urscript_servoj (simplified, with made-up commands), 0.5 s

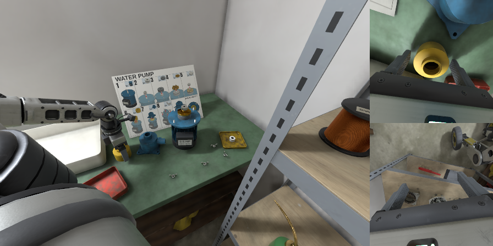R joints 46 135 -120 133 67 -25 3, 13 -457 46, 0 0 -100, 0 100 0, 110. L joints 96 102 -125 102 -98 62 -11, 258 526 28, 0 0 -100, -22 -97 0, 88. Torso joints 435. Base. Head 39 39. Camera 107 54 520, 60 49 -63, 63 -78 0
right: servoj([0.8085, 2.3636, -2.0916, 2.3131, 1.1673, -0.4332, 0.0444])
right: rq_move(0)
left: servoj([1.6829, 1.7870, -2.1799, 1.7816, -1.7078, 1.0887, -0.1901])
left: rq_move(51)
set_torso([0.435])
set_base([0.000, 0.000, 0.0000])
set_head([0.6811, 0.6790])

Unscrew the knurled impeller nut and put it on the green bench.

left: servoj([1.6973, 1.8440, -2.0108, 1.8570, -1.6954, 1.2751, -0.2300])
